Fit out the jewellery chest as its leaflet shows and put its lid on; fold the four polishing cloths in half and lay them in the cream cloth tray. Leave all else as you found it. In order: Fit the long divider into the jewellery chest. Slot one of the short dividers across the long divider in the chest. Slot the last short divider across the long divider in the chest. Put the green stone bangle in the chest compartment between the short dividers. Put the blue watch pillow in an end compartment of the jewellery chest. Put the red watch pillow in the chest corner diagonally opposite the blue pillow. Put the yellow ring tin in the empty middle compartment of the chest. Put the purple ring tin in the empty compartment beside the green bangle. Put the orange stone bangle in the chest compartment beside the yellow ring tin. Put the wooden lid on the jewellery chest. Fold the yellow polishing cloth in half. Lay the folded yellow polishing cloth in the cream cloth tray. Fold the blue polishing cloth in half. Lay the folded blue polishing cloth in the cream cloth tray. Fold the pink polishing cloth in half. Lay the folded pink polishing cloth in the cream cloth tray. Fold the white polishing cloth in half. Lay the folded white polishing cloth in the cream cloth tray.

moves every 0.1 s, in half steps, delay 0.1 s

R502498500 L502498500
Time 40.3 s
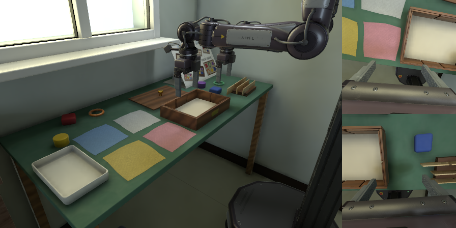C527 R568585522500600500559500580110e654520494 L517575451500600500559500580110e593520402

R507488521505500507500
R513474555512500516500
R520464576515500521500
R521460583515500521500
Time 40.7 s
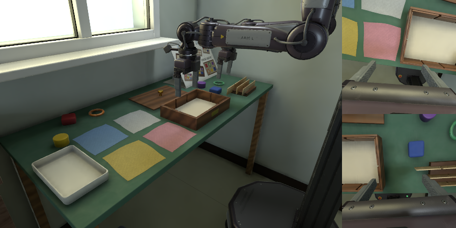C527 R570582530492600506559500580110e658520495 L517575451500600500559500580110e593520402

R519460582515500521500
R517460580517500521500
R517460580517500521500 L500500498
R517458580516500523500
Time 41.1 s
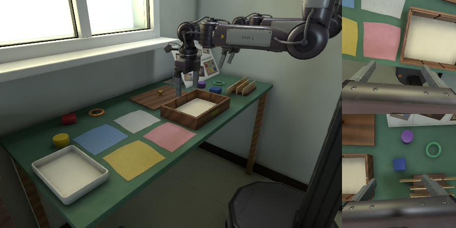C527 R574573548477596517559500581110e664520493 L517575451500600500559500580110e593520402

R517458580516500523500
R519460578517500521500
R519458580517500521500
R519456580516500523500
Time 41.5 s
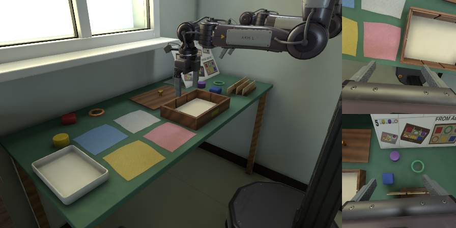C527 R578564566461588528559500581110e663519487 L517575451500600500559500580110e593520402

R519458580516502523500
R517458580517502521500
R519456578517500521500
R519456578515500521500
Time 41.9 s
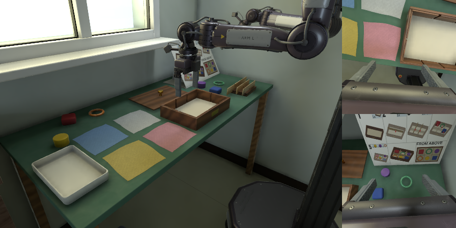C527 R581555584448576539559500580110e656519485 L517575451500600500559500580110e593520402

R515468557512500516500
R508484526
hold
hold
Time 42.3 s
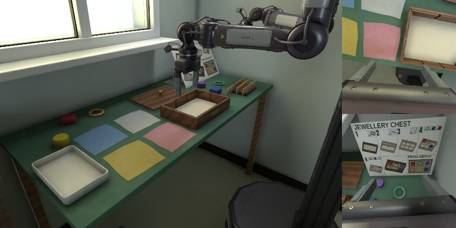C527 R584550594441568543559500581110e651519490 L517575451500600500559500580110e593520402

hold
hold
hold
R503498496
hold
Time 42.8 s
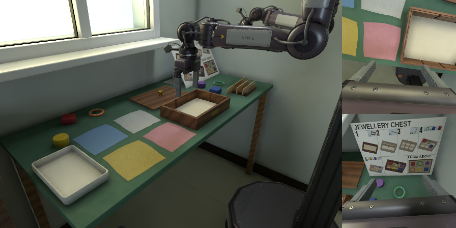C527 R584550594441568543559500581110e651519490 L517575451500600500559500580110e593520402

hold
hold
R506510491501488494494
R509520481502476486487
R511524480503472482500
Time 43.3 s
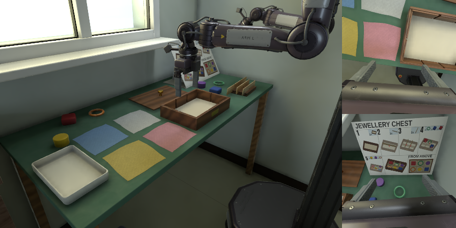C527 R584551593441569541556499583110e652519490 L517575451500600500559500580110e593520402

R511524480503470482486
R512524478501470482500
R512522478501472482493
R511522480503472482500
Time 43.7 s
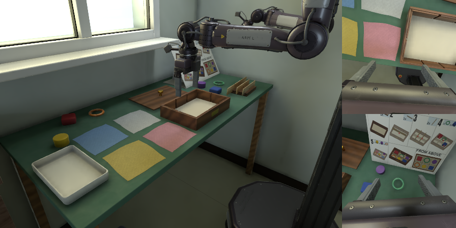C527 R586556589443576531539491592091e654520496 L517575451500600500559500580110e593520402

R511522480503470482494
R512524478501470482500
R511522480503472482493
R513522480503472482500
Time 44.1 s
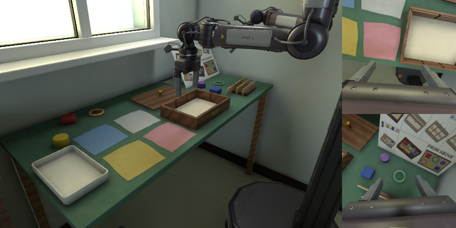C527 R589562584449584519513485598078e656519501 L517575451500600500559500580110e593520402

R514524478501470482494
R512522478501470482500
R511522480503472482493
R513522480503472482500
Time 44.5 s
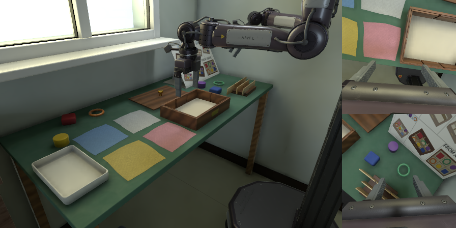C527 R591567580457590510489484598065e658519506 L517575451500600500559500580110e593520402

R515524480503472482494
R513522480503472482500e497496518
R513522480503470482494
R513522480501470482500
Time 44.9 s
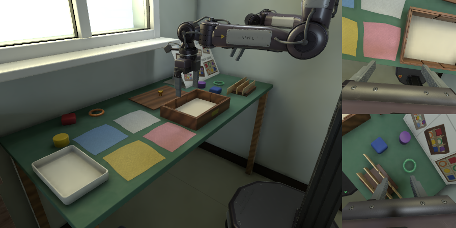C527 R594573576469595504466484593052e659518510 L517575451500600500559500580110e593520402

R513522480501472482493
R513520482503472482500
R513520480503472482494
R515520482503472482500
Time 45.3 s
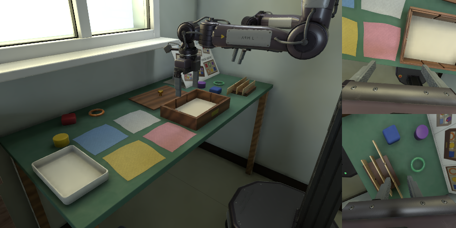C527 R597578572481598500444489582039e660517514 L517575451500600500559500580110e593520402

R515522482503472482493
R515522482503470482500e497498508
R513520482503472484500e492500499
R508510487502484490500
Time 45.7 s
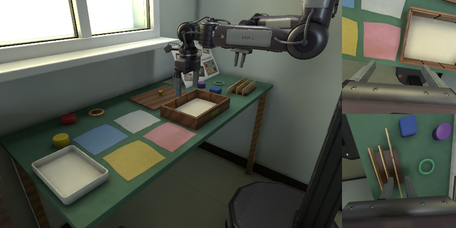C527 R600583569495600500426497568026e661516517 L517575451500600500559500580110e593520402

R505502495501496496500
hold
hold
hold
hold
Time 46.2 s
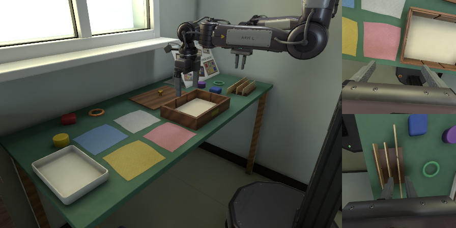C527 R601585568500600500422500562026e660516516 L517575451500600500559500580110e593520402

R498496498
hold
hold
R500498498
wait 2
R502518498
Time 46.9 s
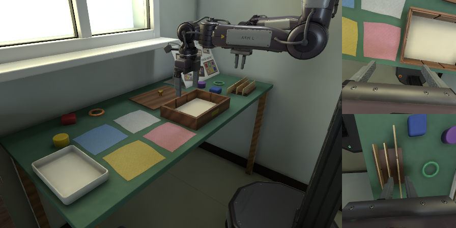C527 R601585568500600500422500562026e660516516 L517575451500600500559500580110e593520402

R502538498
R504546499500498500500
R504546499
R504546499
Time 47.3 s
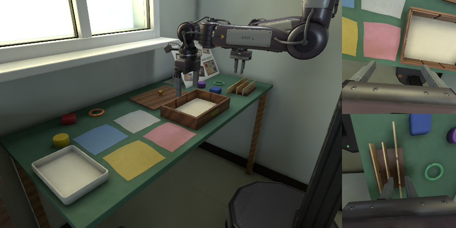C527 R601593568500600500421500562026e664515519 L517575451500600500559500580110e593520402

R502544498
R500544498
R502544500
R500544500
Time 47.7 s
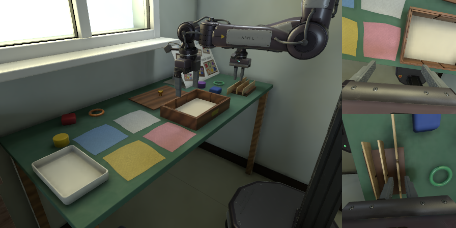C527 R601603568500600499421500562026e665514523 L517575451500600500559500580110e593520402

R500540498
R501524496
R500506498
hold
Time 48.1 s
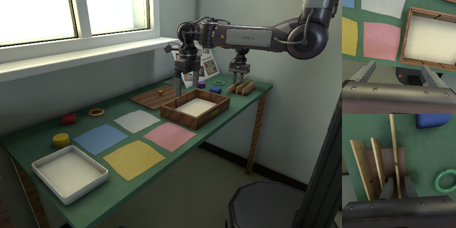C527 R601611568500600500421500562026e663513525 L517575451500600500559500580110e593520402

hold
hold
R500498498500500500474
hold
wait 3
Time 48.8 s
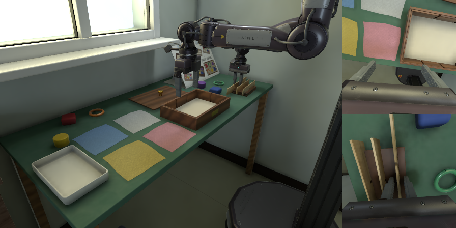C527 R601611568500600500421500562015e663513525 L517575451500600500559500580110e593520402

hold
hold
hold
R500488498
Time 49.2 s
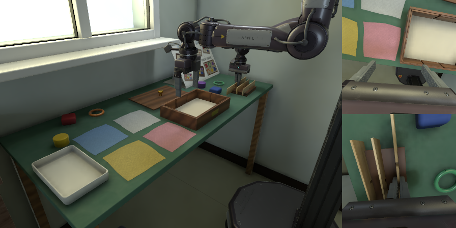C527 R601611568500600500421500562004e663513525 L517575451500600500559500580110e593520402

R500478498
R502476498
R502472498
R500454498
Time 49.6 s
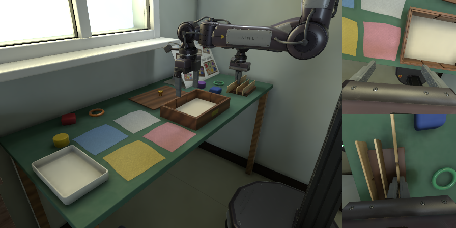C527 R601607568500600500421500562004e664513524 L517575451500600500559500580110e593520402

R500434498e501506482
R501426496e494510477
R503430496
R502456498
